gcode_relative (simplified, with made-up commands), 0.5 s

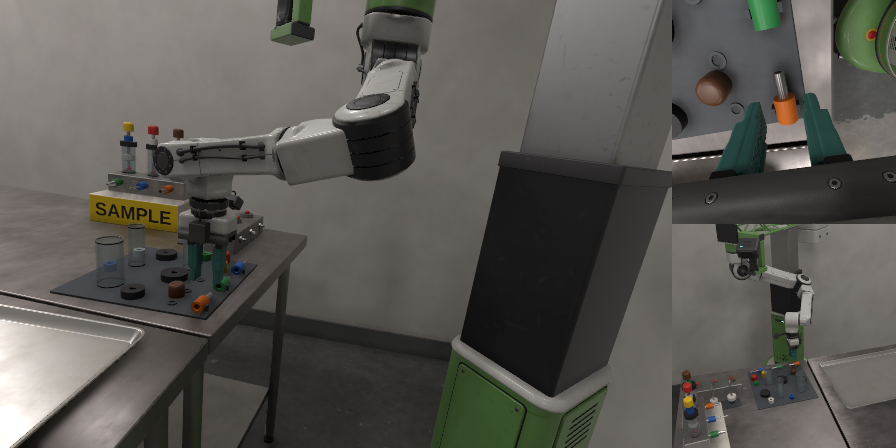R 367 357 72, 0 0 -100, -65 -76 0, 35. Base. Camera -314 545 373, 79 -56 -24, -55 -83 12

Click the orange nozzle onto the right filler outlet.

G91 G1 X0.8 Y-0.4 Z-21.8 A0.0 B0.0 C0.5 S35.2
